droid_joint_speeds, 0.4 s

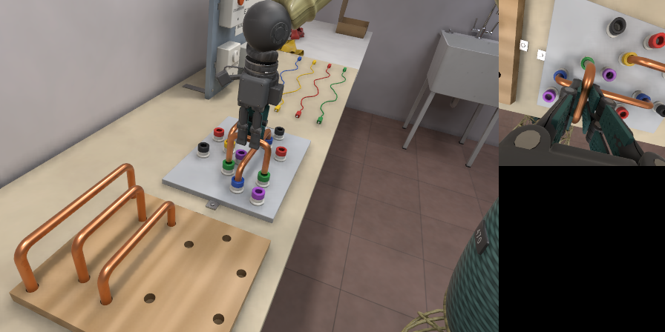R joints 141 21 37 114 130 54 52, 649 -77 108, 1 -1 -100, 8 -100 1, 13. Torso joints 563. Camera 415 516 479, 29 -76 -58, -89 -43 12

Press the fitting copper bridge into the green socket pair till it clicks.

[-0.05, -0.03, -0.03, 0.02, -0.05, -0.08, 0.04, 1.00, 0.000]
